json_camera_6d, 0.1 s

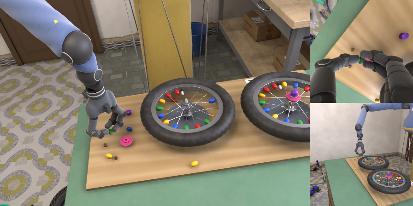R -165 101 991, 12 74 67, 69 -54 47, 4, tips 0 -16 158, 15 6 158, -15 15 161. Camera 789, -11 -73 -67
{"arm": {"position": [-0.165, 0.101, 0.991], "rotation": [-0.710, -0.409, 0.573, 0.695, -0.541, 0.474], "gripper": 0.004, "thumb": [0.000, -0.016, 0.158], "index": [0.015, 0.006, 0.158], "middle": [-0.015, 0.015, 0.161]}}

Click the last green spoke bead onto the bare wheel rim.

{"arm": {"position": [-0.115, 0.078, 0.974], "rotation": [-0.773, -0.363, 0.520, 0.624, -0.578, 0.525], "gripper": 0.000, "thumb": [0.000, -0.012, 0.156], "index": [0.015, 0.005, 0.158], "middle": [-0.015, 0.009, 0.157]}}
